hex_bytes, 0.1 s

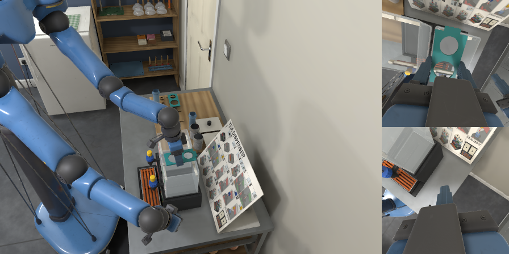R -26 994 537, 31 82 48, 84 0 -54, 0. L -27 910 760, 14 99 4, 26 0 -97, 61. Base. Camera 1194, 2 70 72, 100 -3 0

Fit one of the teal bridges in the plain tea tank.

800800800800800800FFA7C982D824800800800689800800800
